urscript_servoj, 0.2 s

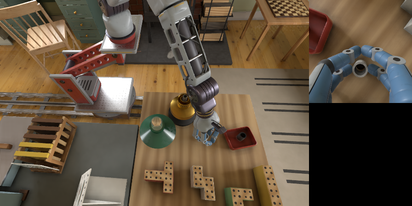R joints 52 54 83 0 19 90, 734 -594 49, 25 -32 -92, -79 -61 0, 0, tips 18 -5 147, 18 8 147, -18 20 146, -18 -22 147. Torso joints 429. Base. Camera 567 -815 702, -9 51 -86, 100 7 -6
servoj([0.9116, 0.9375, 1.4565, 0.0019, 0.3326, 1.5713])
rq_move(255)
set_thumb([0.018, -0.005, 0.147])
set_index([0.018, 0.008, 0.147])
set_middle([-0.018, 0.020, 0.146])
set_ring([-0.018, -0.022, 0.147])
set_torso([0.429])
set_base([0.000, 0.000, 0.0000])

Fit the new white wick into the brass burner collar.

servoj([0.9117, 0.9242, 1.4583, 0.0022, 0.3440, 1.5710])
set_thumb([0.018, -0.001, 0.145])
set_index([0.018, 0.003, 0.144])
set_middle([-0.018, 0.014, 0.145])
set_ring([-0.018, -0.017, 0.145])
set_base([0.000, 0.000, 0.0001])
